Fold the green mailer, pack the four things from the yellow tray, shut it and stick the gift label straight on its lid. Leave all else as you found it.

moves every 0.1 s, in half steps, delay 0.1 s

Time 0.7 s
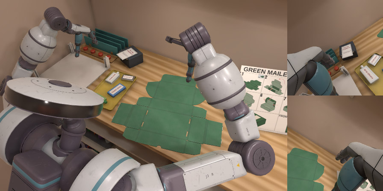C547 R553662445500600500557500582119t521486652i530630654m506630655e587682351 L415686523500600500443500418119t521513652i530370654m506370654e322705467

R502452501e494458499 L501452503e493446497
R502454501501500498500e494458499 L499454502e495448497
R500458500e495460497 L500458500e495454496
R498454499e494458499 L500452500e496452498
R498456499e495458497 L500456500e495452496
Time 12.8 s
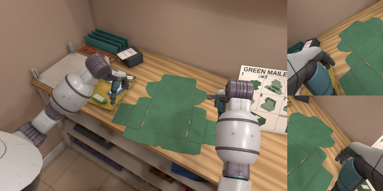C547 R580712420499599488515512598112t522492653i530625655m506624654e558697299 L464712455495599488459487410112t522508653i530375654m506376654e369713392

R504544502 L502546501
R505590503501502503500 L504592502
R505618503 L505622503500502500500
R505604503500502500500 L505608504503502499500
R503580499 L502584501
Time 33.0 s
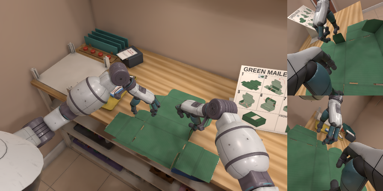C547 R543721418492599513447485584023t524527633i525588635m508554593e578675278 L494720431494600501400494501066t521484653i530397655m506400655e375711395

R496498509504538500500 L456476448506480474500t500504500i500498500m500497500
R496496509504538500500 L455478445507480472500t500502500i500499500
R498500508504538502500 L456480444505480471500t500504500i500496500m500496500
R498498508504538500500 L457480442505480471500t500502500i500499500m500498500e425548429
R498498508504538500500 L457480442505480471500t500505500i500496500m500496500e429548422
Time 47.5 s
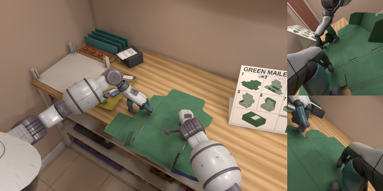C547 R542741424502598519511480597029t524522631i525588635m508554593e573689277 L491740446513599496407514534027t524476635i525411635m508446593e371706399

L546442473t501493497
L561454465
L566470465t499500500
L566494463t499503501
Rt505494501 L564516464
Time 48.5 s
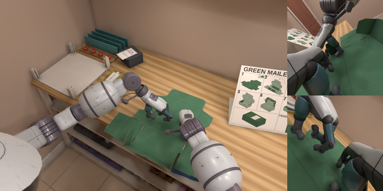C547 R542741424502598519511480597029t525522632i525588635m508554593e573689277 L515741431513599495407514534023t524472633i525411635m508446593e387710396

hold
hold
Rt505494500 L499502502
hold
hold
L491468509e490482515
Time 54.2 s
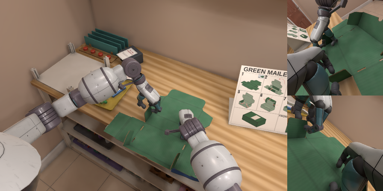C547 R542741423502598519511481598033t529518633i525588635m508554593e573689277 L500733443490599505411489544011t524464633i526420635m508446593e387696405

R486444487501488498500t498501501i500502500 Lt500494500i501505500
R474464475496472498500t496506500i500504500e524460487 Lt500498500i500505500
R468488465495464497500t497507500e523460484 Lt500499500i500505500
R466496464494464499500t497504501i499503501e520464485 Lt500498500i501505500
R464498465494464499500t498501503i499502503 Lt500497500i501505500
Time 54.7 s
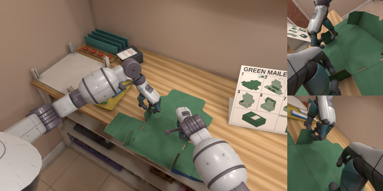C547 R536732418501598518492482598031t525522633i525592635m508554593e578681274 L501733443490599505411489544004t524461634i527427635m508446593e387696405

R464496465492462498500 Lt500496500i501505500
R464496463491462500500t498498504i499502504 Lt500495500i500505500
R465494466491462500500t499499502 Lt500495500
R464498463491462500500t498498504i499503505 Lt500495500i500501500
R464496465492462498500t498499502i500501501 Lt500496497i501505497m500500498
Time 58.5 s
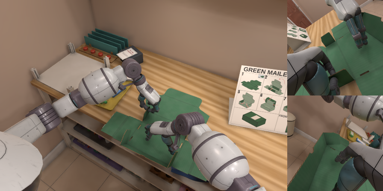C547 R511732395499600501420498560113t522490653i529621656m506627654e579673278 L500733443490599505411489544000t524454633i528435636m509444579e387697405

R491518509500498500500t500504501i500505498m500499500
R493520505t500510502i500501500m500498501
R496524503t500503500i500504499m500497500
R499528502t500502499i500501498m500495500
R500530500t500500499i500496499
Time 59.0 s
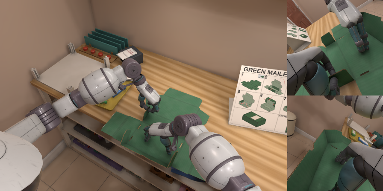C547 R510738397498600501419498559106t522496654i529622656m506623654e578676280 L500733443490599505411489544000t524454633i528435636m509444579e387697405

R501528498i500499499m500496500 L488494497504500497500e479496503
Ri500498499 L468486493509498495500
R504528497t500511502i500497501m500496501 L457482484512496493500
Rt500520502i500491502m499493501 L457480469516496490500
Rt500522502i500491502m498492502 L464486454519498489500
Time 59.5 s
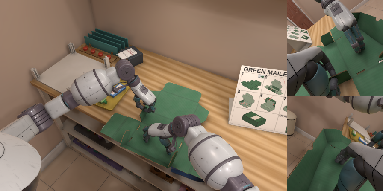C547 R509738397499600502419498558102t522496653i530616656m508622653e578676280 L493729439497599515409491541000t525454633i528435636m509444579e375698404

Ri500491501 L467494449520500490500
L470506448520500492500
Rt500516501i499496500 L470514448518500491500
Rt500513501i499498500m499496500 L471526449519500489500
Rt500510501i499499500m499497500 L471542453519502489500t501489495
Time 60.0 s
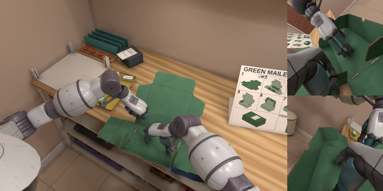C547 R509738397499600501419498559095t522500654i530613656m506618654e578676281 L486729426507594533408493539000t524453633i528435635m509444579e356703398

Rt500507501i499501500m499498500 L477552465514502493500
Rt500504500i500502499m500499500 L486554482508500497500t502488494i503513493
Rt500502500i500503499 L494548499
Rt500501500i500503499m500500501 L498538508
Rt501500500
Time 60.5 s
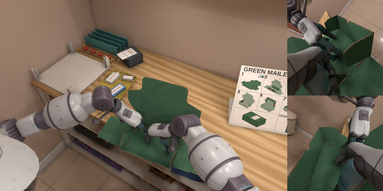C547 R509738397499600501419499559096t521500653i530615655m506617654e577676281 L483735421511592538408494539000t525454631i528435635m509444579e348706393

hold
Ri500501500m500501500
R506528501500500504500t501500500
R506524501502500510500t500499500
R509520500506500516500
R510516498508500521500t500499500i500501500e503520466
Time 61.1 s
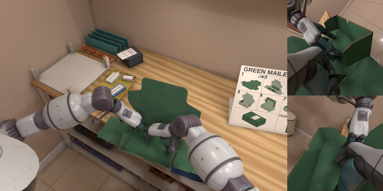C547 R509737397496600502419495559098t521499653i530617655m506617654e578677279 L483735421511592538408495540000t525454631i528435635m509444579e348706393

R512516499508502520500t500499500 L504524515501502503500
R510520503507506512500t501498500 L510524520499506502500
R508522506505510509500t501497500 L516524527499510502500
R509524509504516506500t501496500 L523522535499514502500
R511524510504518506500t502496500 L525522536498516504500
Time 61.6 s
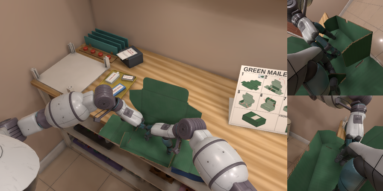C547 R511736398491599505425490566098t520500653i530618655m506618654e579677276 L487735425514592537412495547000t525454631i528435635m509444578e351705395

R510524507504514506500t502496500 L521522530498514504500
R508524502504508506500t502495500 L516522523499508502500
R504524500504504506500
Rt503494499
Rt503493499
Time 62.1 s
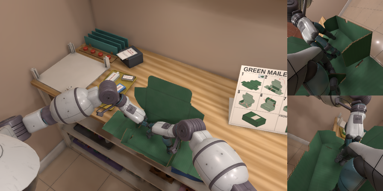C547 R511736399491599506429490569098t520500654i530618655m506618654e579677275 L489735427516592536415494552000t525454631i528435635m509444578e354705396

Rt504493499
R505510498t502499500i500497500m500498501
R505488498t502501500i500499500m500498500
R504462500t502508501i500495501m500496500
R501442503t501517501i500490501m500494500e511476492
R499438502t500516501i500490501m500494500e510470498
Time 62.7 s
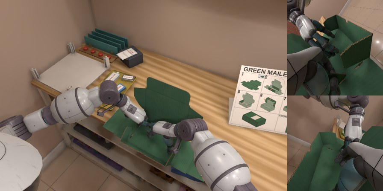C547 R512731398489599507429487569090t522504654i530614655m506614654e580675274 L490736428516592536415494552000t525454632i528435635m509444578e355705396

R499440502t499494499i500503499m500498500e509472500
R501444503t499492499i500504499m500497500e508476502
R502448501t500495499i500501499m500497500e509476500
R504456497498504508500t500500499m500495500
R508468493499512517500t500502500i500496500
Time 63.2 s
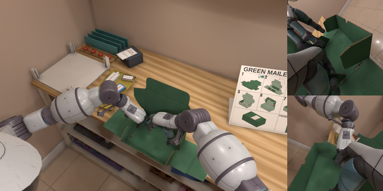C547 R512716398489599508429486569082t521507654i530610655m506608654e582669273 L489736428516592537415494552000t525454632i528435635m509444578e355705396

R511486485498518528500t500503500i500496500m500497500
R515498483497520534500t500504500i500496500
R516502481496520536500i500496500m499497500
R516504481496522536500t500503500i500496500
R514504480496522536500t500503500i500495500m500496500
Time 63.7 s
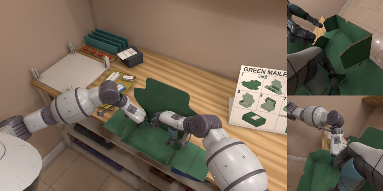C547 R514712393463592510449471581072t521511654i530604655m506603655e583674261 L489736428516592537415494552000t525454632i528435635m509444578e354705396

R514506480499522535500t500504500
R512508479499522535500t500504500i500496500m500497500
R512508479496522536500t500504500
R512506479496522536500t500504500i500497500m500497500
R512506479496522536500t500502500m500499500e492520443
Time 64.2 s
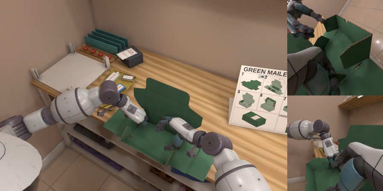C547 R516712389441579516473462589062t521516654i530599655m506599655e582680246 L489736428516592537415494552000t525454632i528435635m509444578e354705396

R512506479498522537500t500508499i500494499m500496499e490520442
R512506479499522535500t500502500i500498500m500497500e486524445
R510508478497522534500m500499500
R510506478496522536500t500505500i500496500m500498500
R510506478496522536500t500501500i500498500m500499500
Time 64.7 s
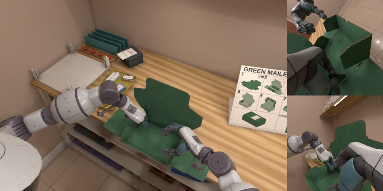C547 R519711383423556529506461592053t521521653i530594655m506595654e578686232 L489736428516592537415494552000t525454632i528435635m509444578e354705396

R509508477498522537500t500501500
R509508477499522535500t500506499i500496500m500497500
R506508478496522536500t500501500i500499500m500499500e459552447
R506506478496522536500t500503500i500497500m500496500e450560447
R505506480498522537500t500502500i500498500m500499500e439570447
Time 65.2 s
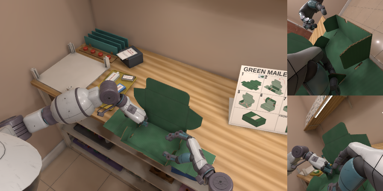C547 R521711378416535542532468589046t522526653i530591655m506593654e570696218 L489736428516592537415494552000t525454632i528435635m509444578e354705396

R506518483499518530500t500509499i500494499m500497500e437570455
R503536488499512520500t500501500i500499500
R506544505499506511500t500503500i500497500
R515534525t500497500i500502500m500498500
R524520543t500498500i500501500m500499500
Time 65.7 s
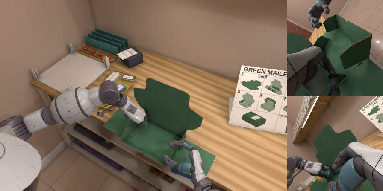C547 R522717375417519552547477585037t522530653i530586654m506589654e558710213 L489736427516592537415494552000t525454632i528435636m509444578e354705396

R530512552
R530512552
R528516549
R520522541e501510540
R514526536t498499500
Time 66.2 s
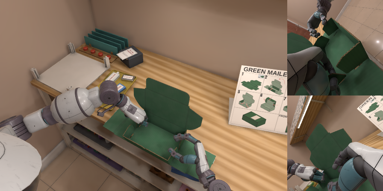C547 R529720387416519551547477585039t524529653i530588654m506588654e559714225 L489736428516592537415494552000t525454632i528435636m509444578e355705396

R507528523497502501500t496498501
R495532511492504503500
R490534502491504505500t494497500
R490532502t492496500
Rt491494500
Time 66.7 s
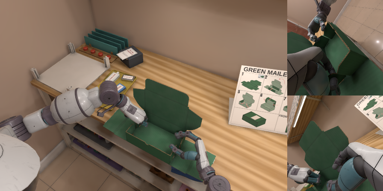C547 R530723391417519552549480585036t527532653i530588654m508589654e559714228 L489736427516592537415494552000t525454632i528435636m509444578e354705396

Rt489492500
Rt487491500
Rt486490500m497499501
Rt485490500 Lt500494497i501507496
Rt484489500m496499500 Lt500501500i500501500m500500501
Rt483489500m496499500 Li500499500
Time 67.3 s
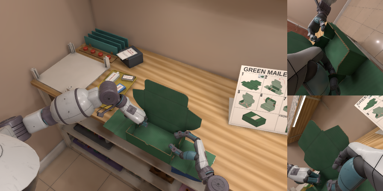C547 R529723391417519552549480585036t526531653i530588654m508588655e559713228 L489736427516592537415494552000t525455632i528435636m509444578e354705396

Rt482488500m496499500
Rt482488499m496500500 Lt500501500i500498500
Rt481487499m495500500 Lm500500501
Rt481487499 Lt500505500i499495500
Rt480487499 Lt500508501i499491499m500502506
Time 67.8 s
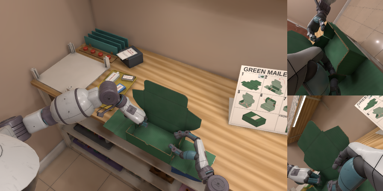C547 R529722391417519552549480585036t524530653i530588654m505586654e560713228 L489737427515592537415494552002t525459632i527430636m509444578e354705396

Rt480486498m497502500 Lt499508501m500502512
Rt480486498 Lt499503501m500501515
Rt479485498m497503500 L502492505t500501500i500497500
Rm497503500 L503464504t500501499i499497500m500500506
Rt478485498 L503442504t500504499i499495500m500500501
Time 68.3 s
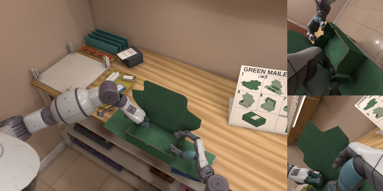C547 R529722391417519552549480585038t524529653i530588654m505587654e560713228 L489734428515592536415494552010t524465633i526423635m509445594e355704397

Rm498503501 L505436504t500502500m500500499
Rt478485498 L501438503t500503501i499496500
Rt477484498 L496442503i500497500
L483454503501502498500t500504500i499495500
Rt476484497 L464470501502506492500t500502500
